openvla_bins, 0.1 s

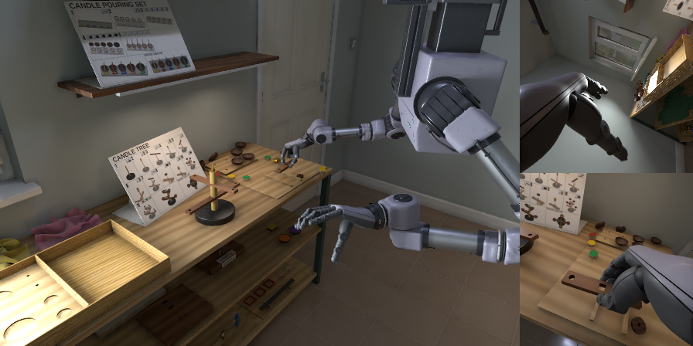R 128 -41 1756, -25 96 13, -78 -29 56, 20, tips 14 29 124, 22 64 126, 5 65 125, -12 41 57, -27 39 52. L 139 163 901, -67 73 -12, 73 68 5, 96, tips 15 12 123, 26 -105 124, 5 -106 125, -16 -106 122, -40 -102 103. Base. Camera 851, 1 -90 -44

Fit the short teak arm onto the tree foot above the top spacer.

117 122 115 128 128 128 14 129 128 128 128 128 128 128 128 128 128 129 127 128 129 127 128 128 128 128 128 128 255 128 128 128 128 128 128 128 128 128 128 128 128 128 128 128 128 128 128
